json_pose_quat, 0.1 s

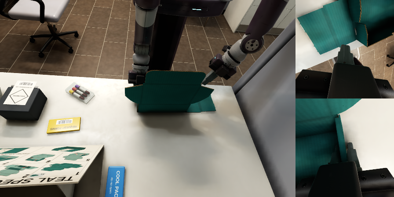R 485 -172 28, 59 -2 -80, 5 -100 7, 15. L 424 126 108, 2 -35 -94, -41 -86 31, 0. Base. Camera 872 -184 607, -56 8 -83, 0 99 10
{"right": {"position": [0.485, -0.172, 0.028], "rotation": [0.025, 0.949, 0.036, 0.313], "gripper": 0.015}, "left": {"position": [0.424, 0.126, 0.108], "rotation": [0.170, 0.962, -0.206, 0.049], "gripper": 0.000}, "base": [0.000, 0.000, 0.000]}

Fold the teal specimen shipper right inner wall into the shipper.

{"right": {"position": [0.486, -0.174, 0.024], "rotation": [0.037, 0.944, 0.043, 0.326], "gripper": 0.007}, "left": {"position": [0.437, 0.182, 0.098], "rotation": [0.187, 0.977, -0.058, 0.089]}}
